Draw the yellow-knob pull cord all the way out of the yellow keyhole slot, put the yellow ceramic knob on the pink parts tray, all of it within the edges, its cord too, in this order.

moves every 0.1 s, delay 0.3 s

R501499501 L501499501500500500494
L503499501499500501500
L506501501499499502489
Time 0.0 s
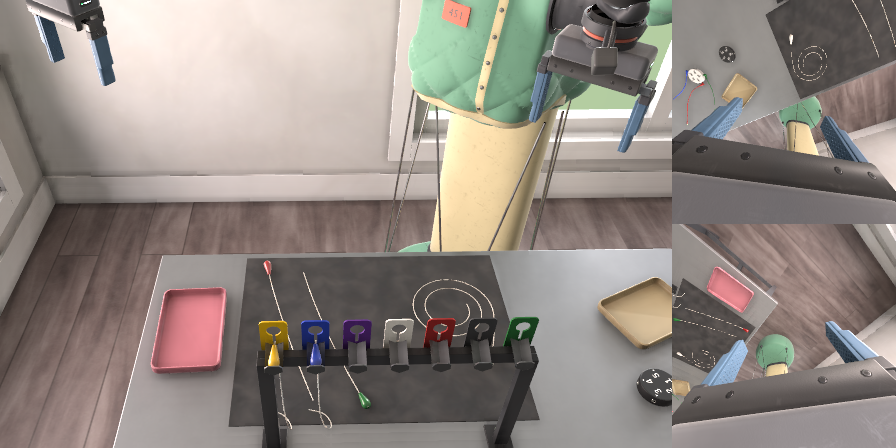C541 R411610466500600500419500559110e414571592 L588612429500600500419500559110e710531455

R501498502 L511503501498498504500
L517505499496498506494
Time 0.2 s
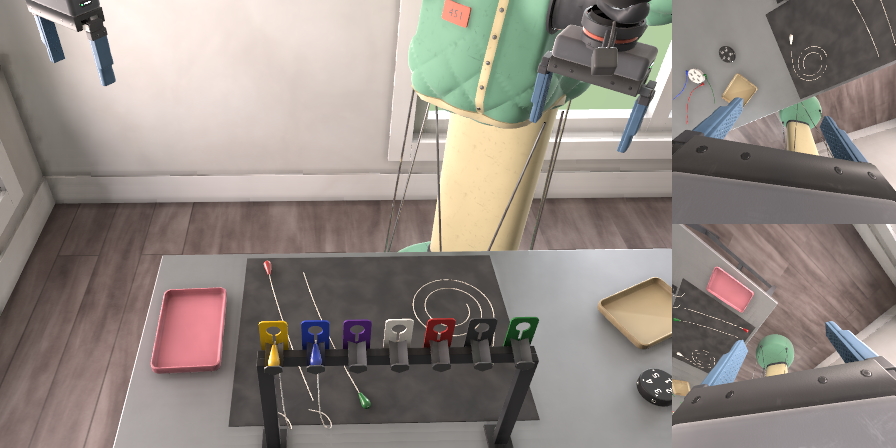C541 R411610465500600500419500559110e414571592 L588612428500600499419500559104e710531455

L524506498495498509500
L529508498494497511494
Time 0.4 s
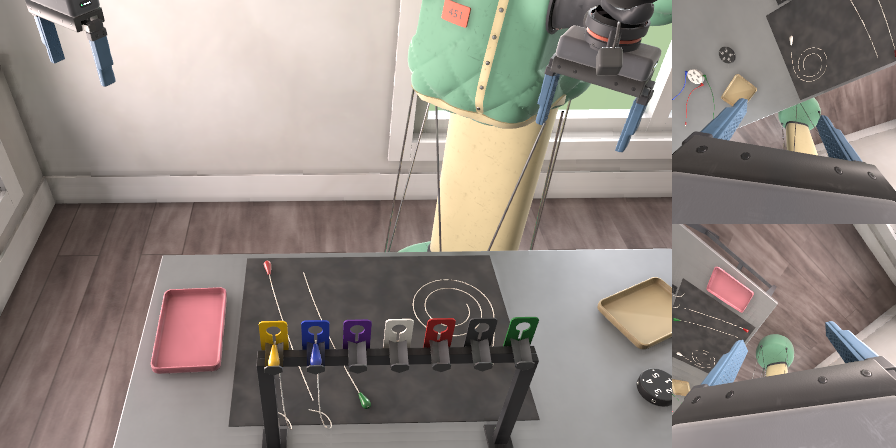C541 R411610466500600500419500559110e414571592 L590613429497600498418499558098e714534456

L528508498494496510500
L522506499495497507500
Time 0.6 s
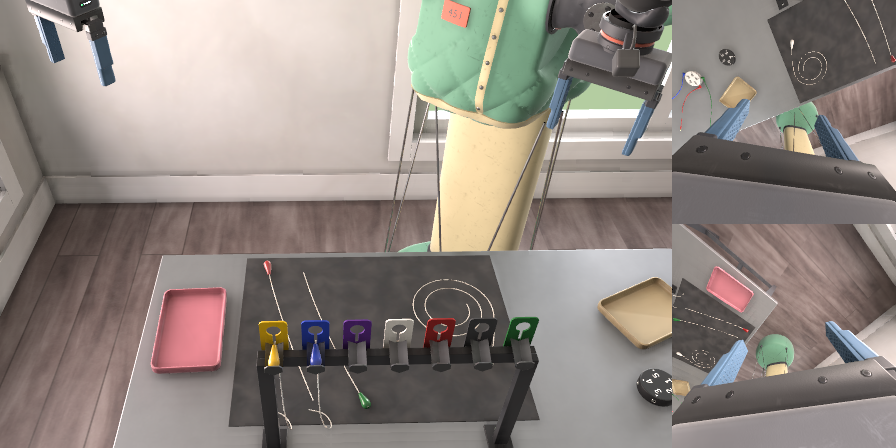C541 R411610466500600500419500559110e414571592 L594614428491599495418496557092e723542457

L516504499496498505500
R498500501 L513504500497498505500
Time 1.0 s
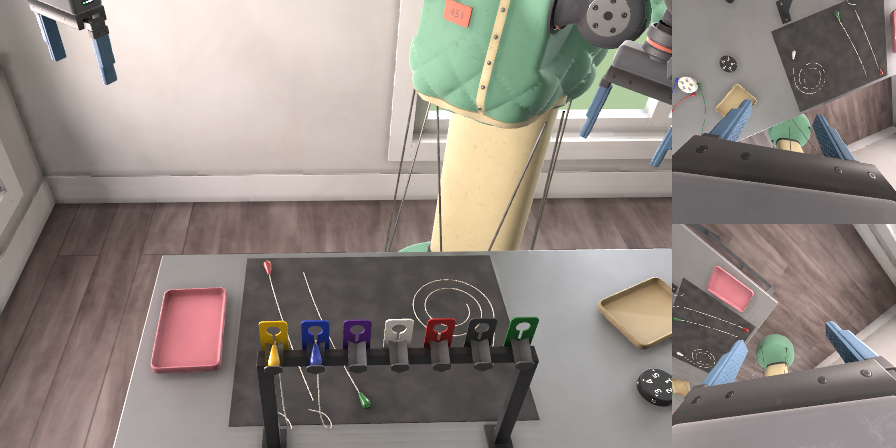C541 R412610466500600500419500559110e414571592 L604618427479597487416489554086e739564460

L513502500497498504500e511537500
L511502500498498503500e507515505
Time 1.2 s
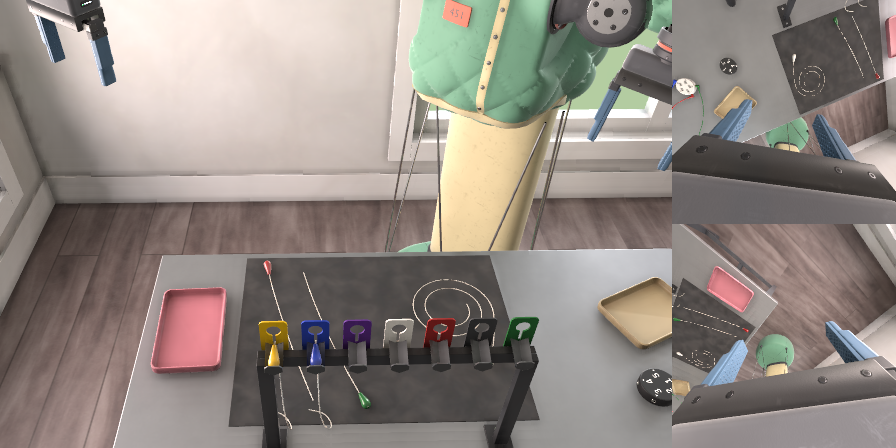C541 R411610466500600500419500559110e414572592 L607619426476596485416487553086e744577459

L508501500498499502500e505509504
L505501501498499502500e503514500
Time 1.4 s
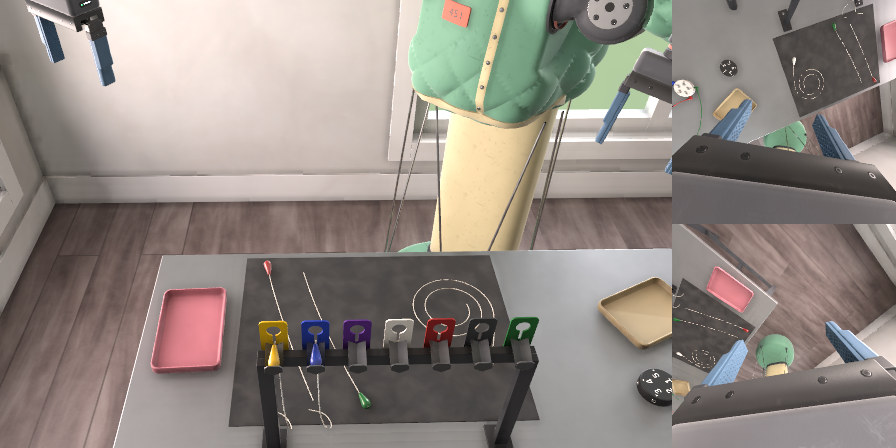C541 R412610465500600500419500559110e414572592 L609620426472594482416485552081e747588459

L504502501499499502500e503506502
L505502500499499502500e504495507
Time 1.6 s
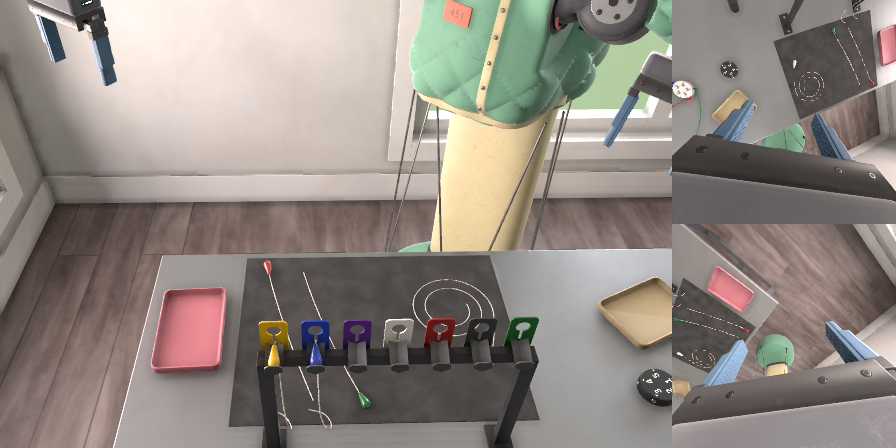C541 R412610465500600500419500559110e414571592 L611620425471594481416484552081e749589461

L506502499498499503500e505490511
L507502499498499503494
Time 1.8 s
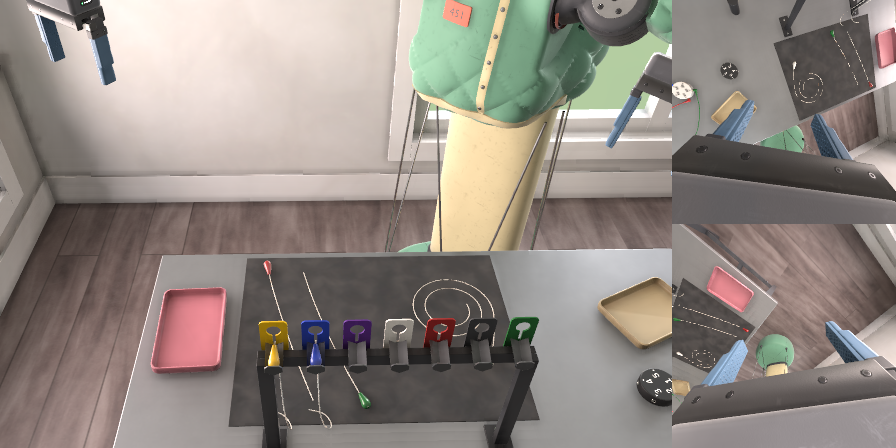C541 R411610466500600500419500559110e414571592 L611621425469593480416483551081e750588464

L504503495498497504500
L498504490499496505488
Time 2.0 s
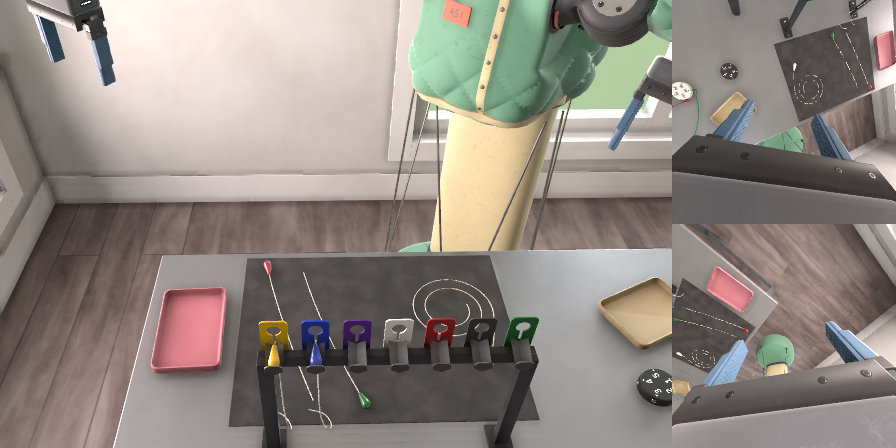C541 R411610466500600500419500559110e414571592 L612622425468592479416482550081e752584468

L490504488501497503500
L484503488502497501500
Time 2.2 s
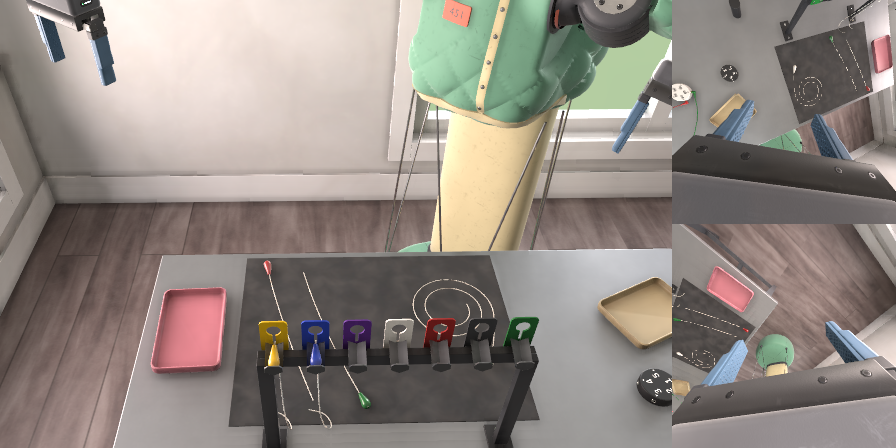C541 R412610466500600500419500559110e414571592 L614623423466591477415480549074e754581472

L483502488502497500494
R500499501 L486501491502498500500
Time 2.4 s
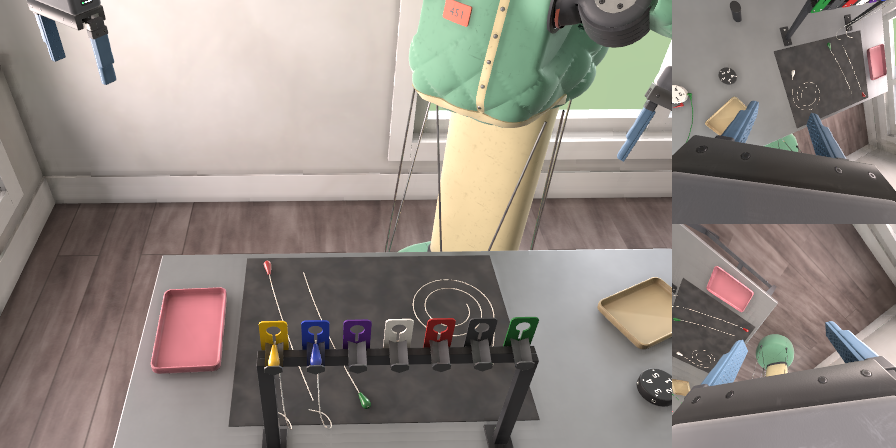C541 R412610466500600500419500559110e414571592 L613623421464590476415478547069e754581471

L488500495502498499500e467588451
L490498497e462583456
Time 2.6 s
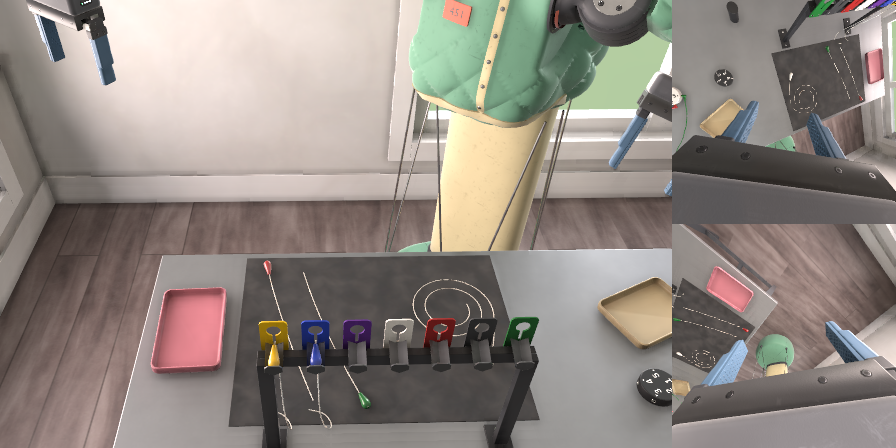C541 R411610465500600500419500559110e414571591 L608624418464591477414477545063e749594460

R500498503 L488498498501499499500e460568461
L488499497502499498500
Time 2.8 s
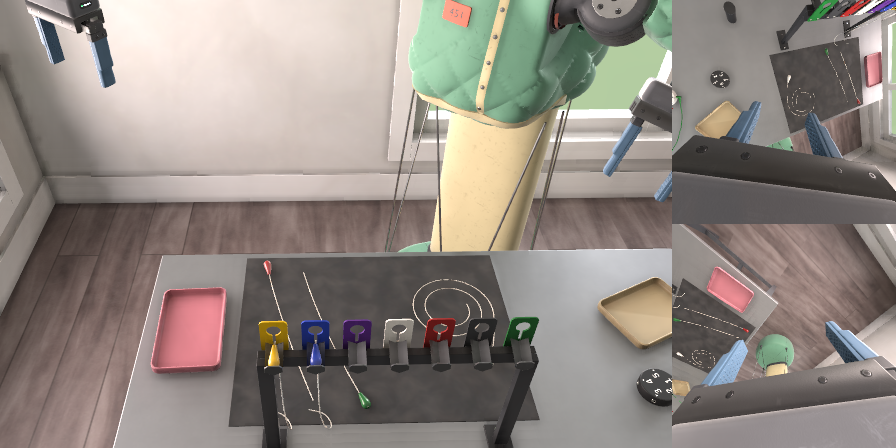C541 R412610465500600501419500559110e414571591 L606625416464591478413476543063e747600456

L487499496
L487499495501499499500
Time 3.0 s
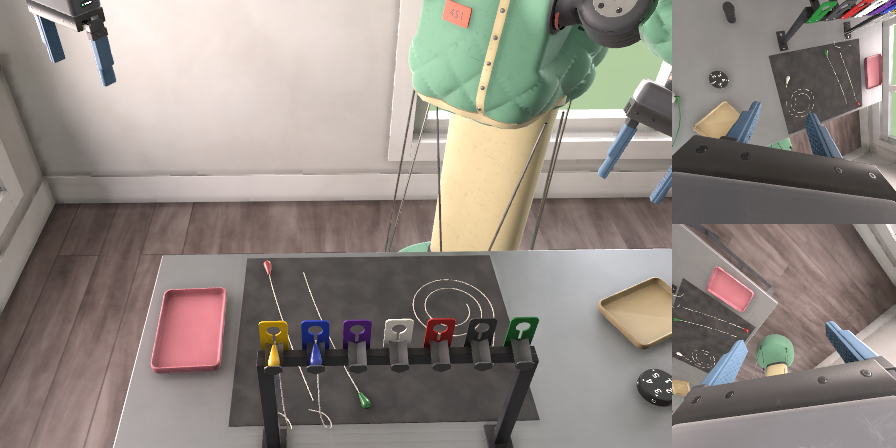C541 R412610465500600500419500559110e414572592 L604625415465591479413477542063e741616448

L485499494502498498494
L476500489504497497500
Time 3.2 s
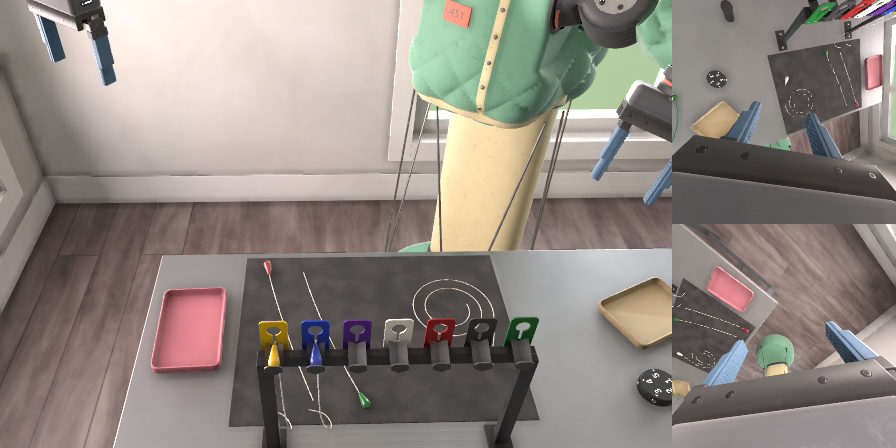C541 R411610465500600500419500559110e414571592 L600625413467592480412477541063e731628440

R500499502 L464500485505497497491
L455500481507496496500
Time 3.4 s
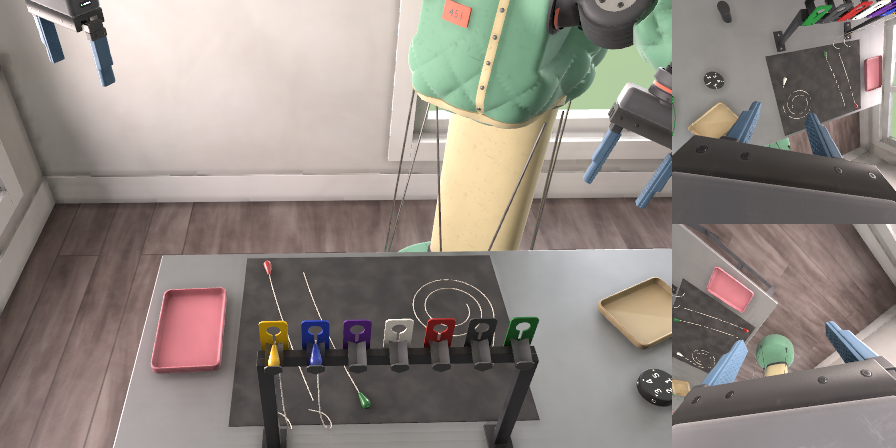C541 R411610465500600500419500559110e414571592 L598625412467593481411477540063e728631438

R499499502 L451499479507496495494
L450499478507496495500e432504469
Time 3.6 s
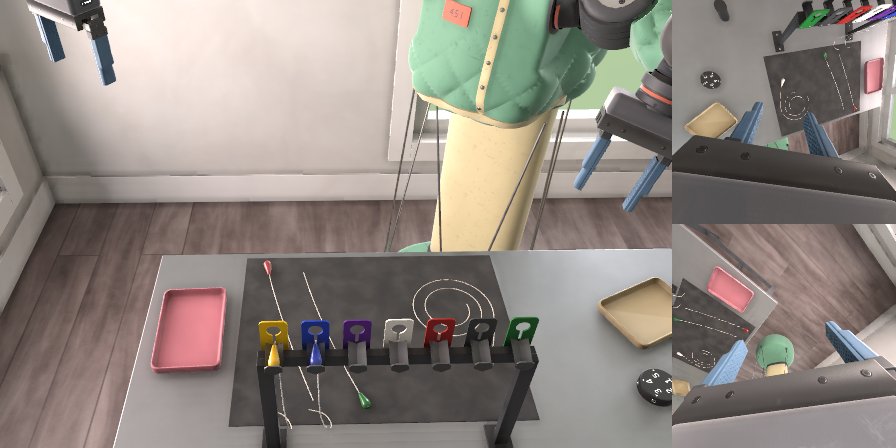C541 R412610466500600500419500559110e414571592 L590625408470594484410478537050e712640427

R501498503 L452499480507496496494e449483475
L454499480507496496500e458469478
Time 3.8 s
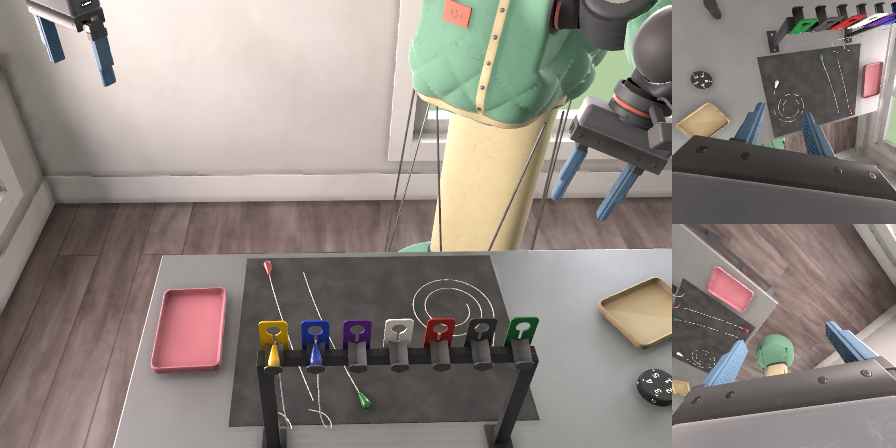C541 R411610465500600500419500559110e414571592 L579626403474596489408479533044e696644420

L453499479507496496495e459466480
L451499477507495496500e457465482
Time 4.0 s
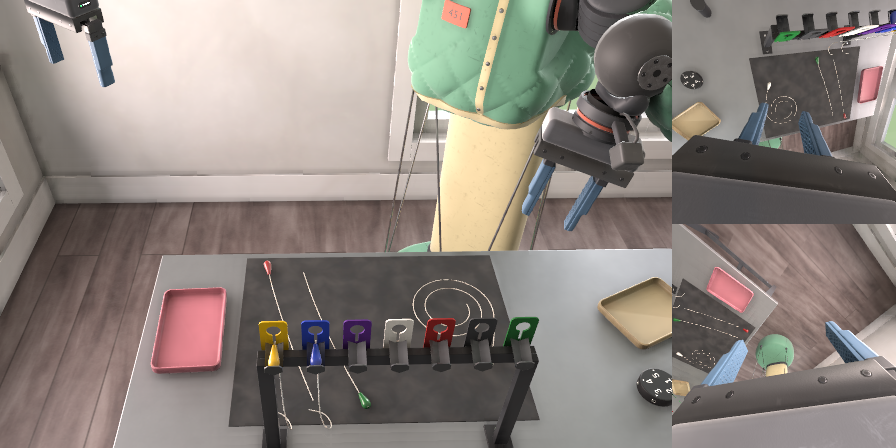C541 R411610465500600500419500559110e414571592 L568626398478597494406481529038e686641414

L451499477507495496494e455461484
R500499501 L451500476507495496500e452459486
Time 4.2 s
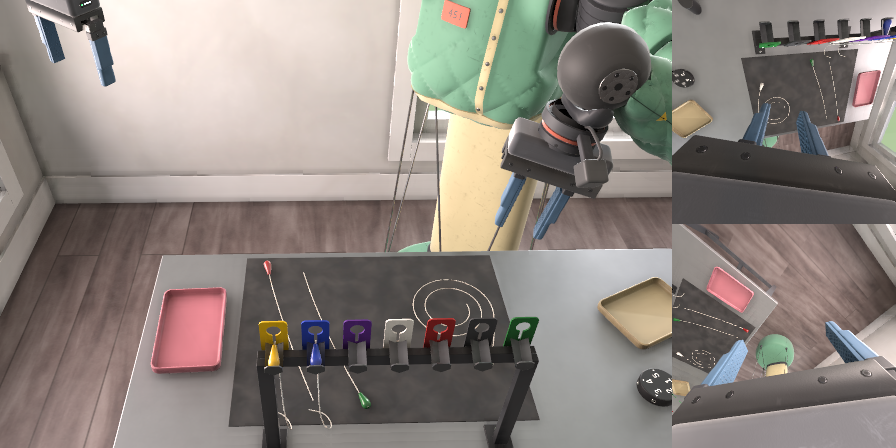C541 R411610466500600500419500559110e414571592 L561626395481598498405482526033e682637412

Re500504491 L452499477507495497494e452460490
L451498476507495497500e446467492
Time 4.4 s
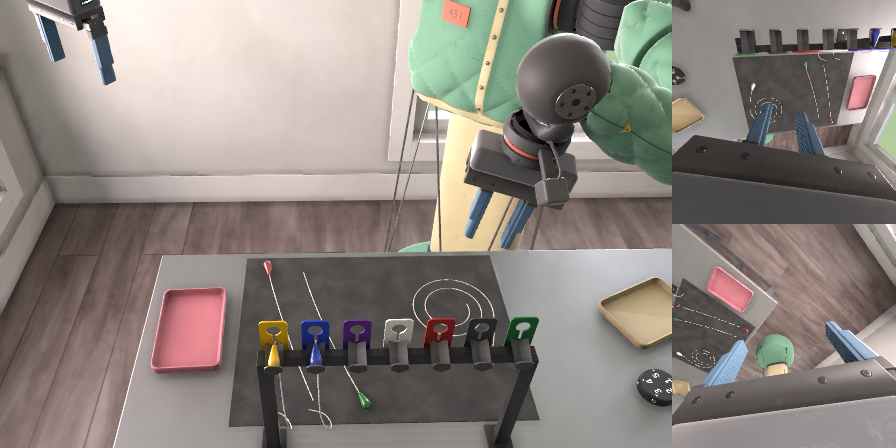C541 R412610466500600500419500559110e414571592 L547626389486599504403485521027e668624407

R501499502 L452498477507495497500e438480494
Re501502490 L452501477507495497500e433487497
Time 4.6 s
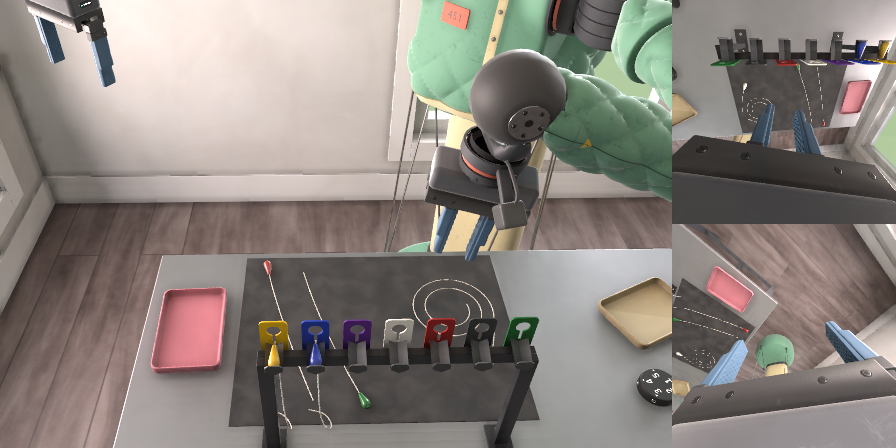C541 R411610466500600500419500559110e414572592 L536626384489599509402487517021e659616405

L452501476507495496500e430487501
L452501476507495496500e429480505
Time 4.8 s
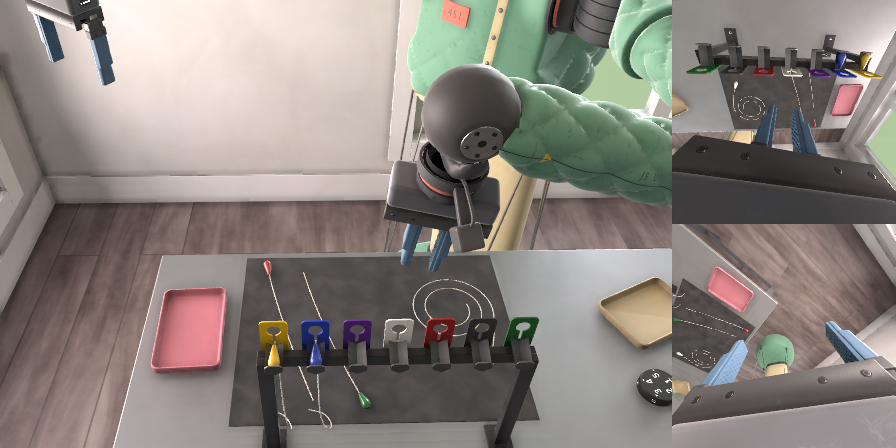C541 R411610466500600500419500559110e414571592 L526626379492599514401490513021e647610403

L452500477507495497497e426482509
R502498501 L458502480506495498500e429492512
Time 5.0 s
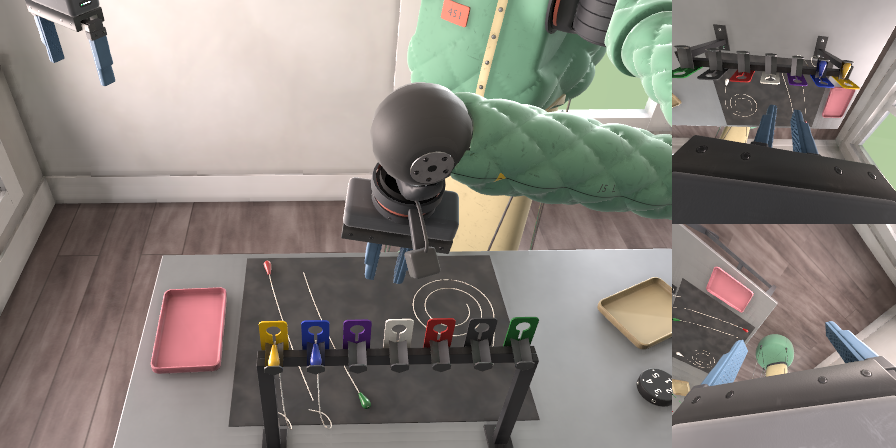C541 R411610466500600500419500559110e414572592 L516626374494598520401493509021e634607403

L464507484505496498500e431499514
L470512486505496498500
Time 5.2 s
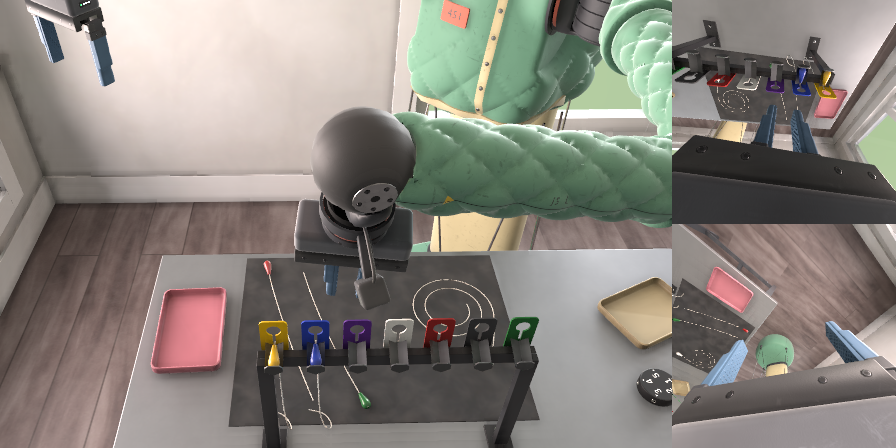C541 R411610466500600500419500559110e414571593 L504626369497597525400495505021e620602405

L477516490504497498500
L485520494503497499500
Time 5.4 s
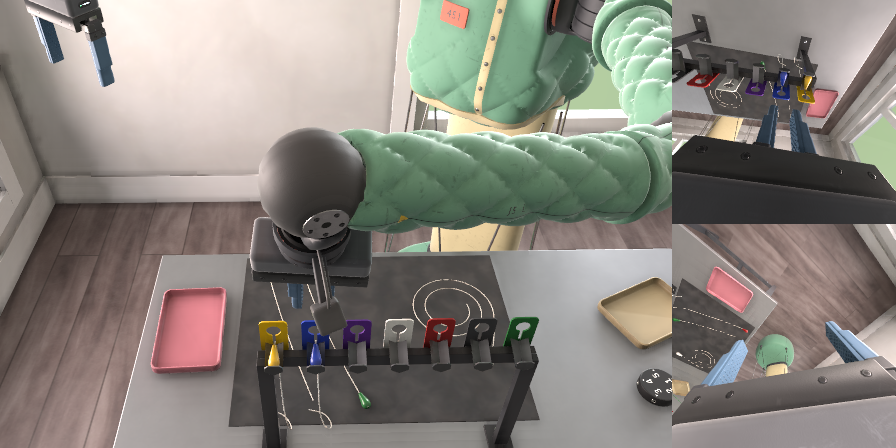C541 R411610466500600500419500559110e414571593 L496628365498596529400498502018e608601407

L492520497
L498518499501499500500
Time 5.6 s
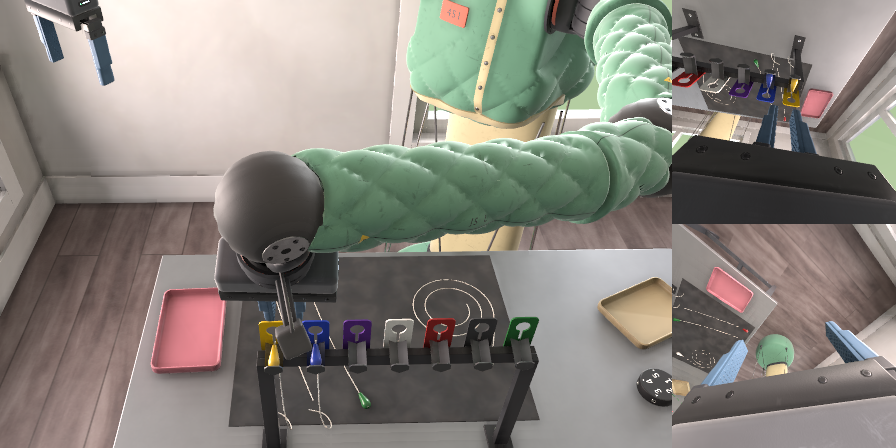C541 R411610466500600500419500559110e414571593 L491630363499595532400499500018e603600409

L501515502500499500500
L502512503
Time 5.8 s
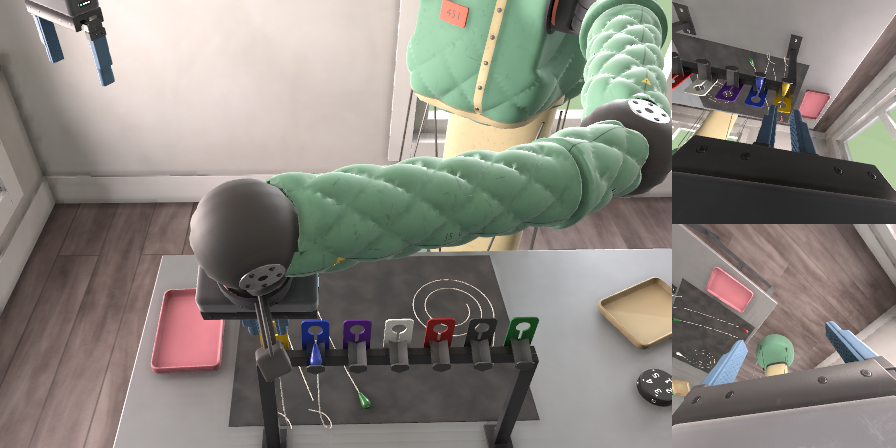C541 R411610466500600500419500559110e414571593 L487635362500594534400500498018e596603411

L502508502
L502503501
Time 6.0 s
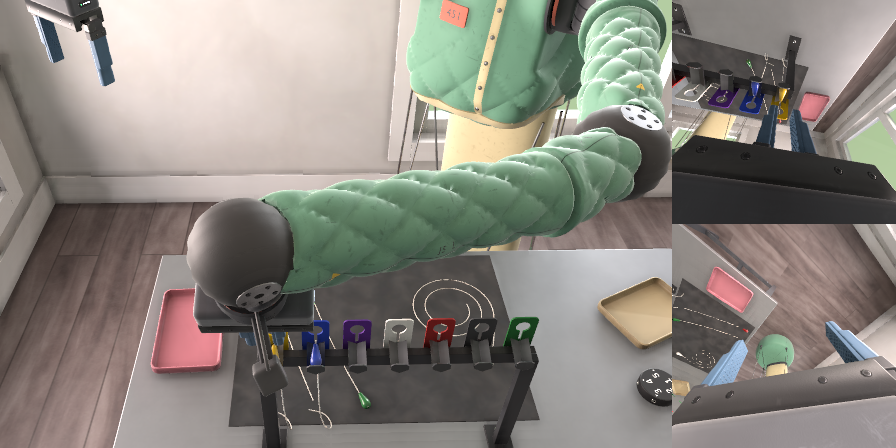C541 R411610466500600500419500559110e414571593 L487638362500594534400501498018e595604411

hold
L502499501
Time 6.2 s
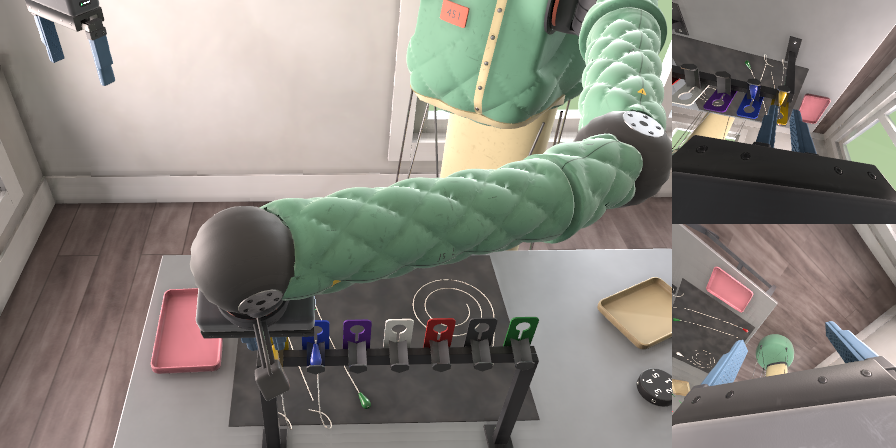C541 R411610466500600500419500559110e414571593 L487641363500594534400500497018e596606411

hold
hold
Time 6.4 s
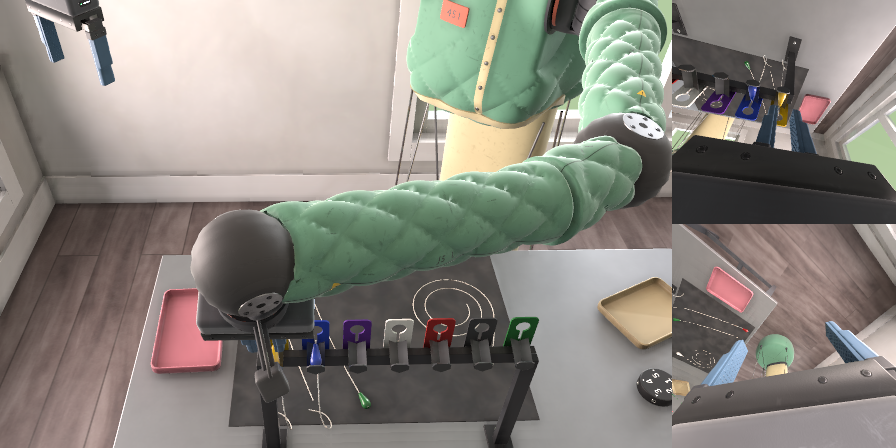C541 R411610466500600500419500559110e414571593 L487641363499594534400500497018e596607411

L502501501
L503504502
L504509503
L505513505
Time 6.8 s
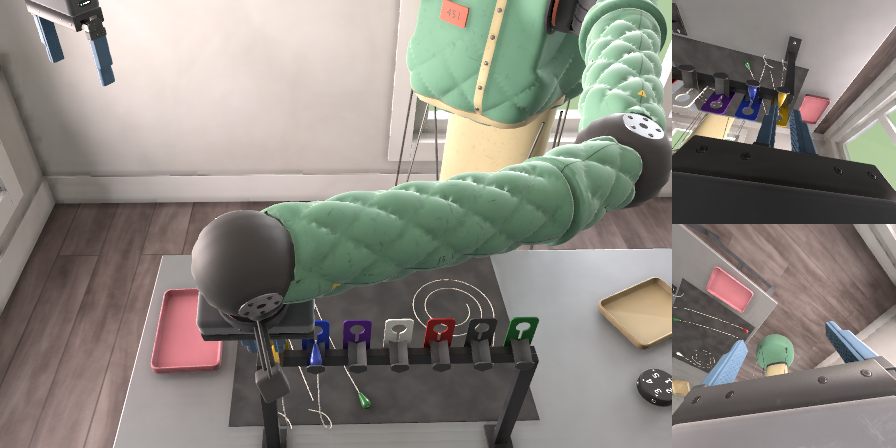C541 R411610466500600500419500559110e414571593 L487641363499594534400500497018e596607411

L504516506e491510503
L504516506e491509502
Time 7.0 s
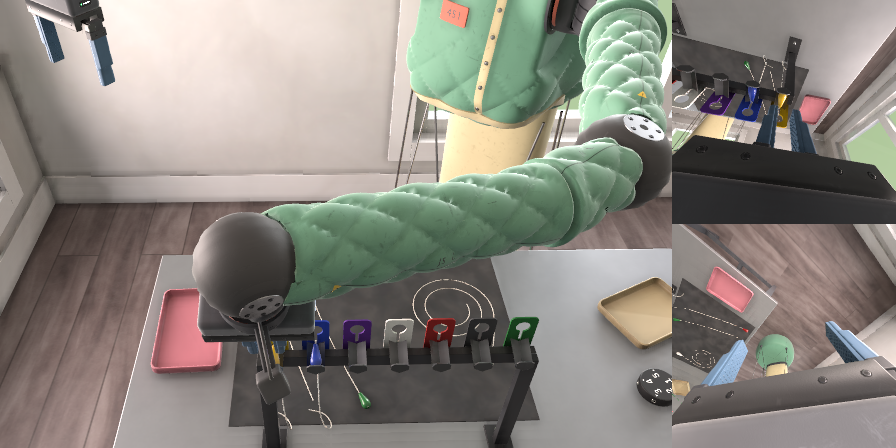C541 R411610466500600500419500559110e414571593 L487643363499594534400500497018e597608410

L503513505e489509503
L503511505e488510503
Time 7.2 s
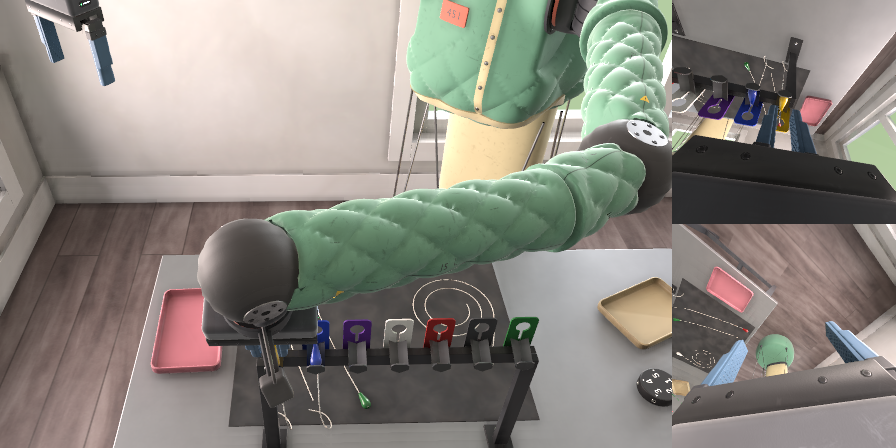C541 R411610466500600500419500559110e414571593 L488646364499594534400500497018e599610410

L502508504e488508504
L502506503e486507504
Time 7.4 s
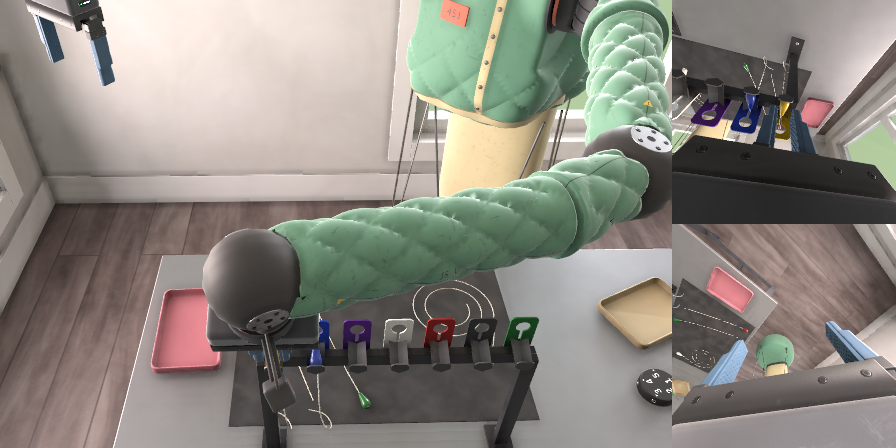C541 R411610466500600500419500559110e414572593 L489650365500594534400500497018e600612409

L502503502501500500481e484505505
hold
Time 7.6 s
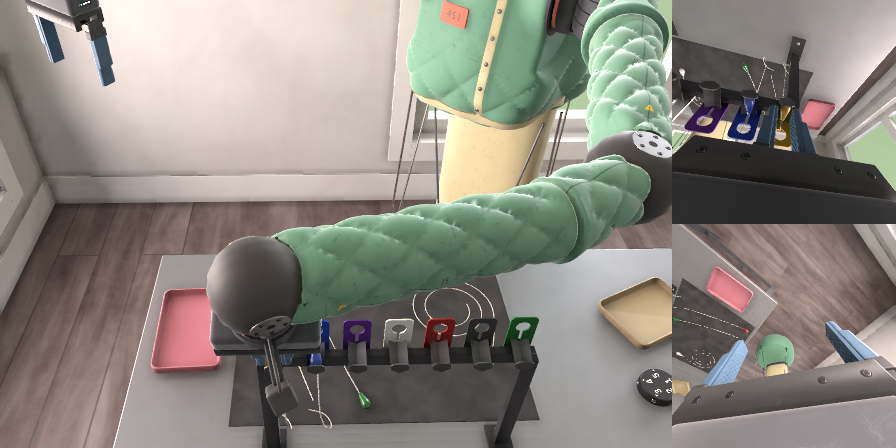C541 R411610466500600500419500559110e414571593 L488652366500594534400500497018e601613409

hold
hold
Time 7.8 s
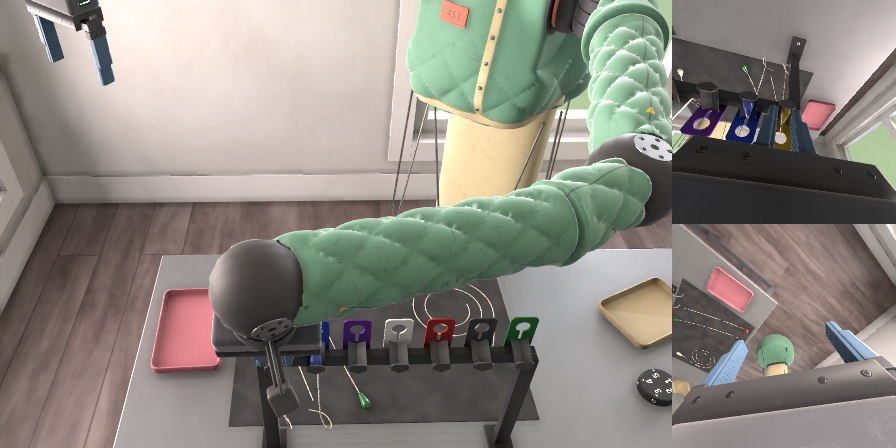C541 R411610466500600500419500559110e414571593 L489653367499594534400500497018e601613409

hold
hold
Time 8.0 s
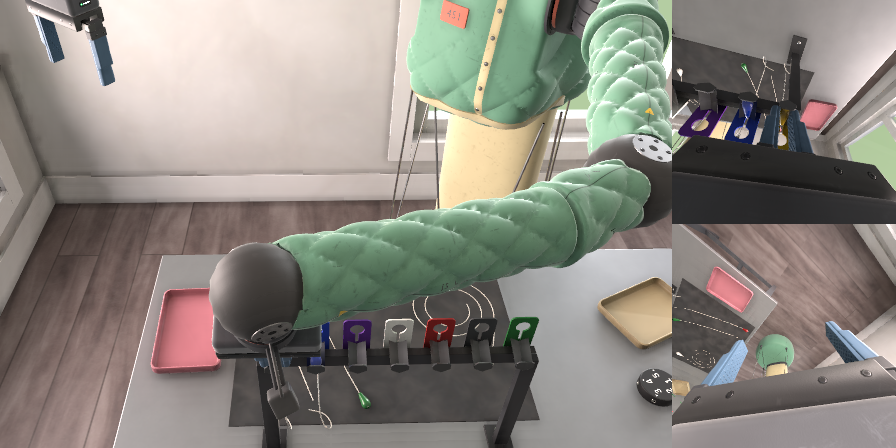C541 R411610466500600500419500559110e414571593 L489653367499594535400500497012e601613409

hold
hold
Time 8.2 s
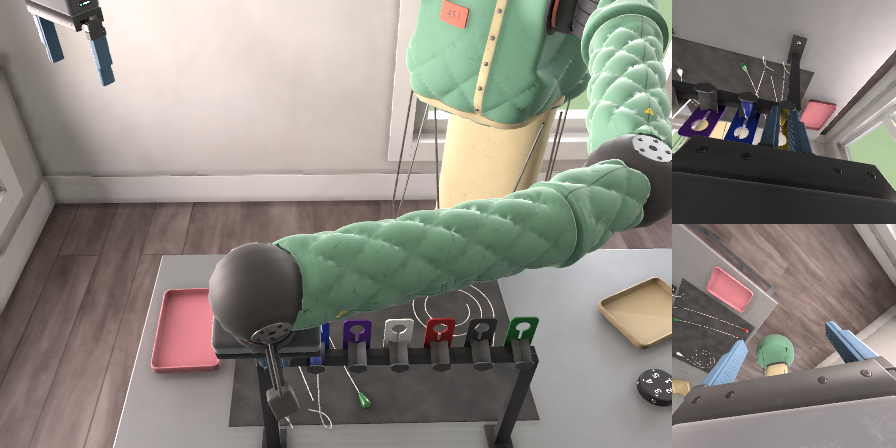C541 R411610466500600500419500559110e414571593 L488653367500594535400500497012e601613409

hold
hold
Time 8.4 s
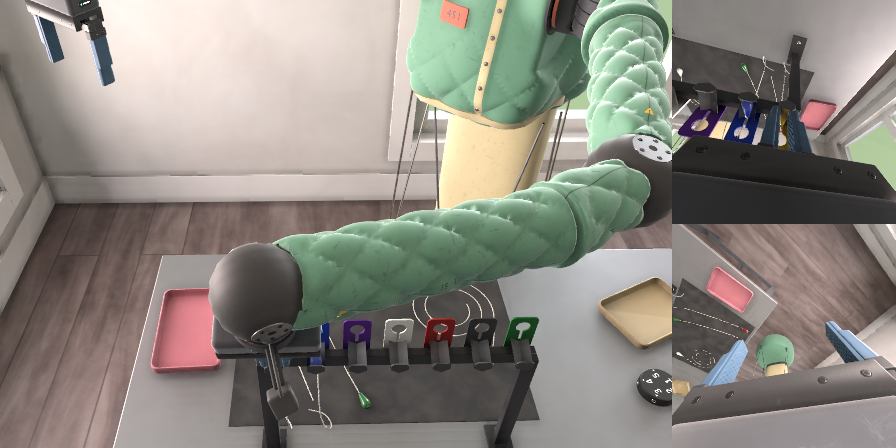C541 R411610466500600500419500559110e414571593 L489653367499594535400500497012e601613409

L502498500
L502494499
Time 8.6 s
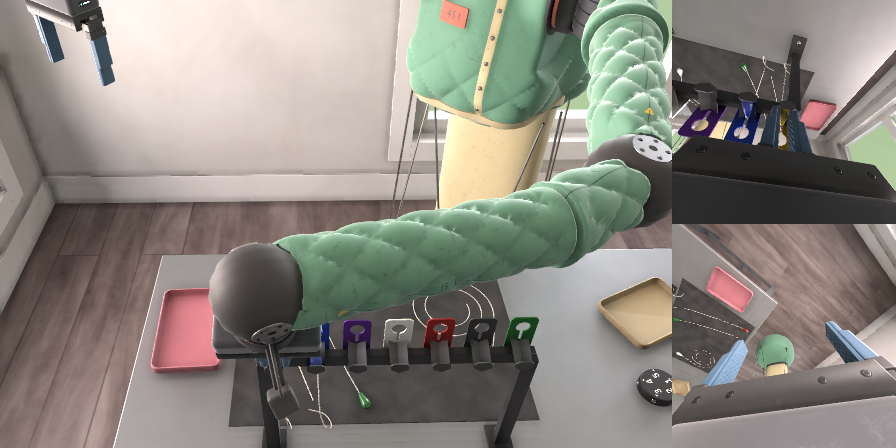C541 R411610466500600500419500559110e414571593 L489653367499594535400500497012e601613409

L502488497
L502480493
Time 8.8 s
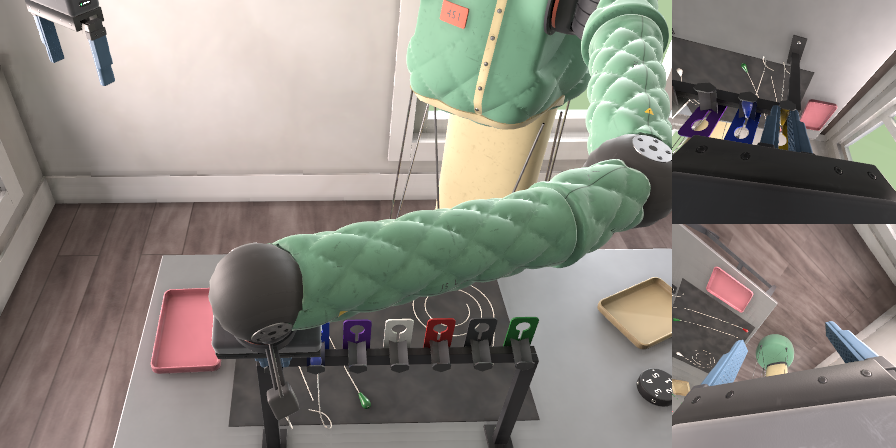C541 R411610466500600500419500559110e414571593 L489653367500594535400500497012e601613409

L502473491498500501500
L501464496498500500500
